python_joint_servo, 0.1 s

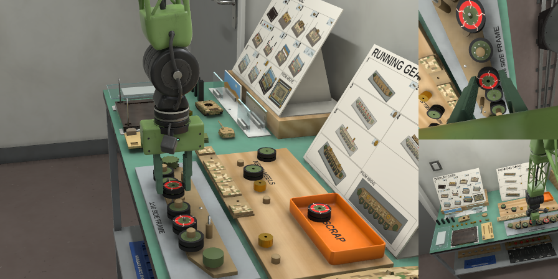R joints 2 60 115 -2 5 -89, 766 -25 50, 0 0 -100, -100 2 0, 42. Torso joints 858. Base. Camera 559 -1020 580, 25 89 -39, 96 -27 0
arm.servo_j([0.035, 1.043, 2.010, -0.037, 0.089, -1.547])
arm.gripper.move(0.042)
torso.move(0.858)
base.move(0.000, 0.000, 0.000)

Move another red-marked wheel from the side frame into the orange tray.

arm.servo_j([0.038, 1.019, 2.008, -0.027, 0.117, -1.560])
arm.gripper.move(0.032)
